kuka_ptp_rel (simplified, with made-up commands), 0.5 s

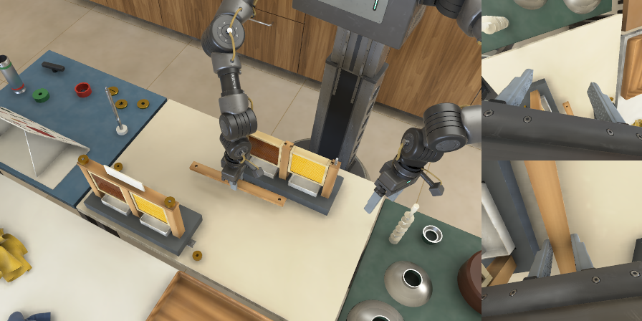R joints 74 -2 -125 52 -53 7 -128, 568 -84 58, 0 0 -100, 99 17 0, 29. L joints 83 56 -95 115 -68 -18 33, 502 335 250, 26 -10 -96, 89 -36 28, 86. Torso joints 911. Base. Camera 1153 356 1210, -47 -34 -82, -57 82 -1

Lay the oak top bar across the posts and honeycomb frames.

R: PTP_REL {A1 10.23, A2 -4.03, A3 1.64, A4 0.27, A5 -4.99, A6 6.94, A7 -3.47}
R: GRIP(0.7)
L: PTP_REL {A1 0.04, A2 -0.06, A3 0.00, A4 0.07, A5 -0.08, A6 -0.03, A7 0.14}
